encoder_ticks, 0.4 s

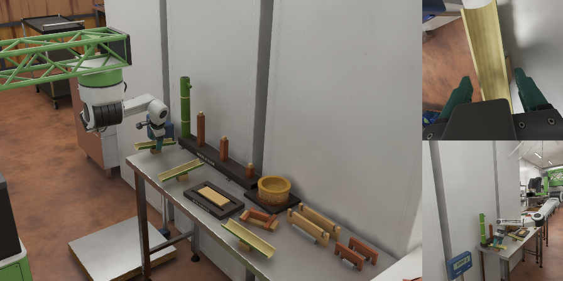R joints -82 62 82 71 -40 -78 16, 761 444 57, 9 37 -92, -10 -92 -38, 70. Torso joints 507. Camera -197 -1295 1048, 54 72 -45, 80 -60 1
1116,2750,2981,2861,1590,1156,2235,70,507

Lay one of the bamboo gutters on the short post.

1120,2745,2979,2845,1595,1170,2241,55,507
